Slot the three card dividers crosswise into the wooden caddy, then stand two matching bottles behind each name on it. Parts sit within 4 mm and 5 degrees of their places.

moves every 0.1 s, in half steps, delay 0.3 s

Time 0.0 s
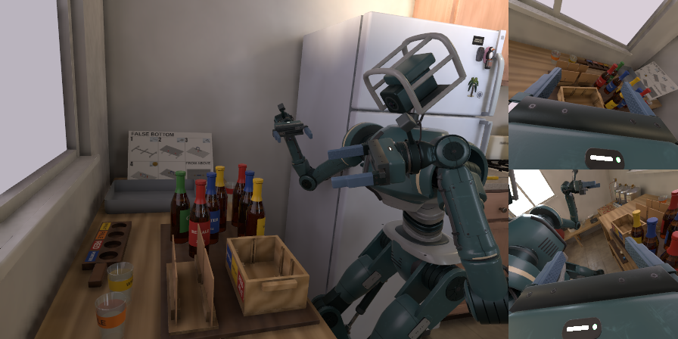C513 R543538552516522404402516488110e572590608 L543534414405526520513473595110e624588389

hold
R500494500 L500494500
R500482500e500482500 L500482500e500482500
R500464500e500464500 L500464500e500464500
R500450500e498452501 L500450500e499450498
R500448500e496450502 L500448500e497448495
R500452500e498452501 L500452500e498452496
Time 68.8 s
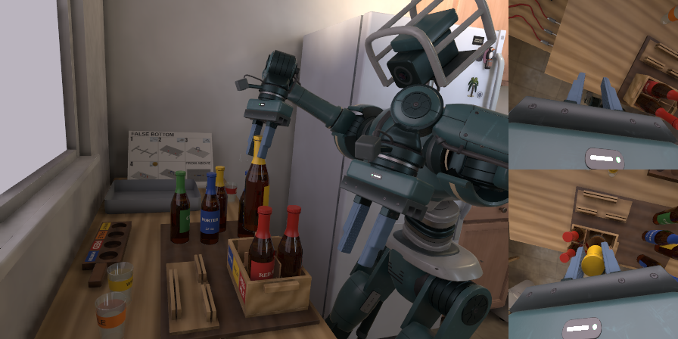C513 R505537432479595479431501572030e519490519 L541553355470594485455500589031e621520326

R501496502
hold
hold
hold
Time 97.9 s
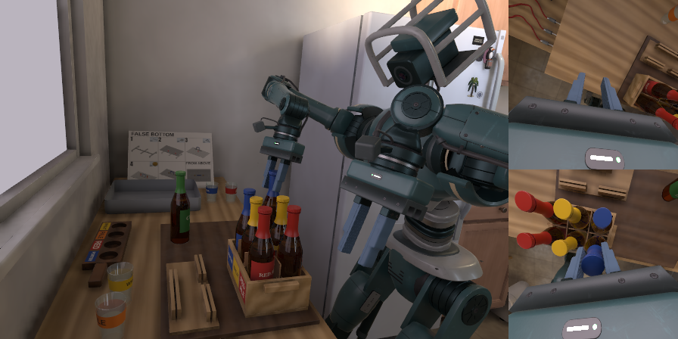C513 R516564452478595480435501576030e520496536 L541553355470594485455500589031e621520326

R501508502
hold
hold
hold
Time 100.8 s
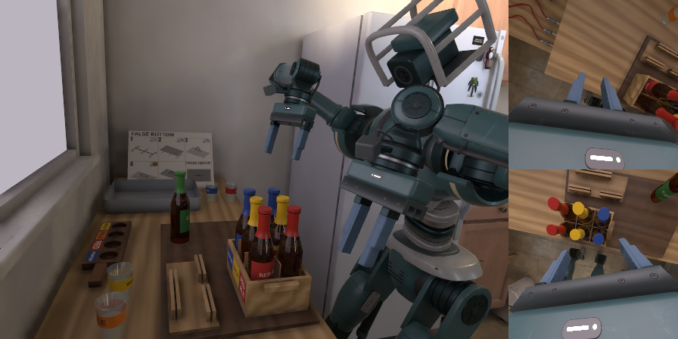C513 R521537454478595480435501576090e527485540 L541553355470594485455500589031e621520326

done
